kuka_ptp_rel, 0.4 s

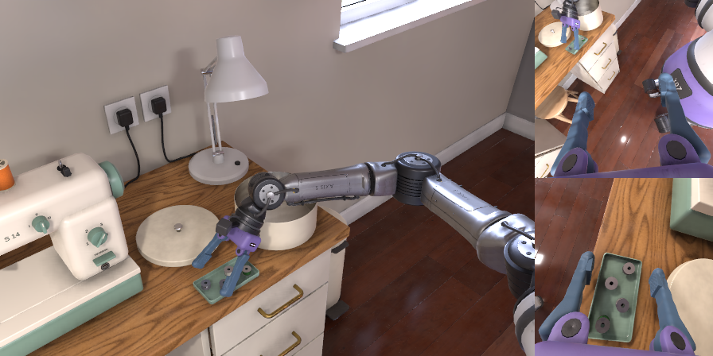R joints 70 66 -69 85 -75 54 -35, 608 -378 787, 49 49 -72, 70 -71 0, 87. L joints 77 30 -38 107 -66 89 -9, 394 52 1026, -15 -76 -63, -99 8 14, 100. Torso joints 40. Camera 424 331 1566, 8 -80 -59, -100 -9 -1

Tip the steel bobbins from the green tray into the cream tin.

R: PTP_REL {A1 -1.71, A2 -0.15, A3 -0.30, A4 -0.24, A5 0.18, A6 -1.70, A7 -1.16}
R: GRIP(61.5)
